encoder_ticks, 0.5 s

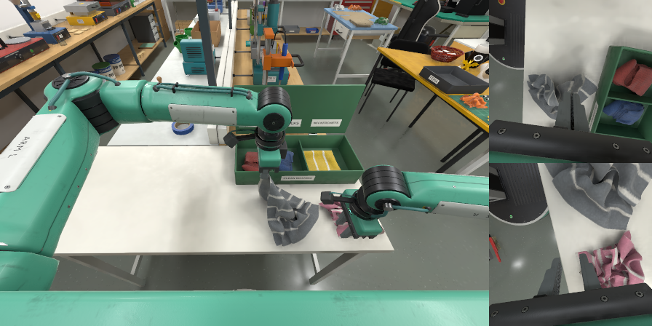R joints 90 71 -110 142 -107 78 -17, 346 -284 105, 0 0 -100, 100 0 0, 28. L joints 94 12 -91 106 93 -89 5, 462 -59 211, 1 1 -100, 100 0 1, 2. Torso joints 694. Base. Head 0 49. Camera 133 -2 632, 66 0 -75, 0 -100 0
3075,2856,794,3669,836,2935,1855,28,3114,2182,1011,3257,3105,1036,2100,2,694,0,0,2048,2047,2601

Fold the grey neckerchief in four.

3073,2851,796,3669,837,2935,1869,28,3114,2191,1011,3263,3104,1035,2098,0,694,0,0,2048,2047,2601
